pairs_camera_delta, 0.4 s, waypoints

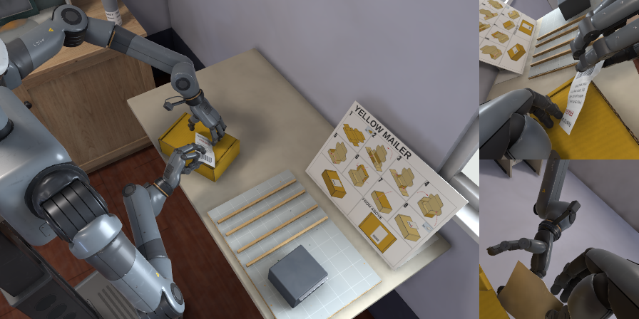R -125 -12 1289, 79 -24 56, 5 -89 -44, 20, tips 17 27 122, 25 64 125, 6 63 124, -13 40 66. L -122 -87 1386, -19 49 85, -87 -48 8, 71, tips 17 -4 124, 28 -94 124, 6 -90 124, -16 -89 121. Base. Camera 2019, 0 -59 -81

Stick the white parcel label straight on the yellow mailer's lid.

R: position x=+79 y=+18 z=-51 rotation rx=+0.0 ry=+0.2 rz=+0.1 grip=-1 thumb thumb_x=+0 thumb_y=+0 thumb_z=+1 index index_x=+0 index_y=+0 index_z=+1 middle middle_x=+0 middle_y=+0 middle_z=+0 ring ring_x=+0 ring_y=+0 ring_z=+1 | L: position x=-3 y=+3 z=+8 rotation rx=+0.4 ry=-1.1 rz=+0.8 grip=-6 thumb thumb_x=+0 thumb_y=+0 thumb_z=+0 index index_x=+0 index_y=+6 index_z=+0 middle middle_x=+0 middle_y=+2 middle_z=+0 ring ring_x=+0 ring_y=+1 ring_z=+0 | base forward=+0 left=+0 turn_left=+0.0
